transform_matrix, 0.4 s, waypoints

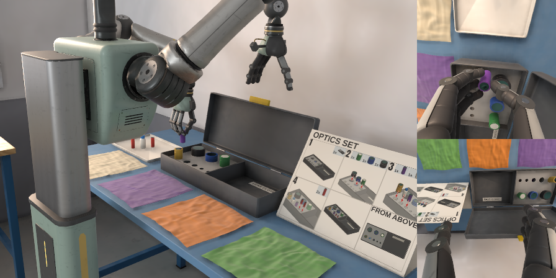R 502 -248 409, 0 0 -100, 0 100 0, 126, tips 0 -75 145, 23 74 147, 0 74 147, -23 74 147. L 502 183 147, -6 1 -100, 100 -5 -6, 17, tips 0 15 144, 23 -12 145, 0 -20 147, -23 -12 145. Base. Camera -597 -1107 647, 66 69 -30, 72 -69 2
right matrix: -1.000 -0.001 -0.001 0.502 -0.001 1.000 0.000 -0.248 0.001 0.000 -1.000 0.409; gripper: 0.126; thumb: 0.000 -0.075 0.145; index: 0.023 0.074 0.147; middle: 0.000 0.074 0.147; ring: -0.023 0.074 0.147
left matrix: 0.050 0.997 -0.060 0.502 0.999 -0.049 0.013 0.183 0.010 -0.061 -0.998 0.147; gripper: 0.017; thumb: 0.000 0.015 0.144; index: 0.023 -0.012 0.145; middle: 0.000 -0.020 0.147; ring: -0.023 -0.012 0.145
base: 0.000 0.000 0.000

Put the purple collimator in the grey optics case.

right matrix: -1.000 -0.001 0.000 0.502 -0.001 1.000 0.000 -0.249 0.000 0.000 -1.000 0.409
left matrix: 0.050 0.994 -0.096 0.453 0.999 -0.049 0.013 0.056 0.008 -0.096 -0.995 0.139; gripper: 0.002; thumb: 0.000 0.010 0.141; middle: 0.000 -0.011 0.144
